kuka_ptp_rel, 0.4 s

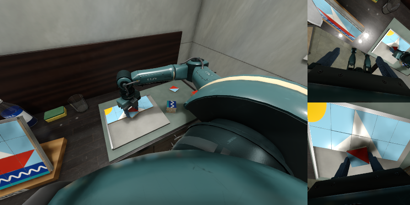R joints 71 53 -81 110 -104 88 50, 425 -224 57, 1 -1 -100, 12 -99 1, 54. L joints 122 27 -94 82 -63 105 -122, 462 122 375, 0 0 -100, 1 -100 0, 110. Torso joints 442. Base. Head -45 46. Camera 87 -57 501, 49 -49 -72, -70 -71 0

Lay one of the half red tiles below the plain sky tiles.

R: PTP_REL {A1 -0.11, A2 -13.67, A3 0.06, A4 -3.25, A5 -1.96, A6 3.29, A7 29.37}
R: GRIP(45.3)
L: PTP_REL {A1 0.08, A2 -0.08, A3 0.03, A4 -0.09, A5 0.05, A6 0.09, A7 0.02}
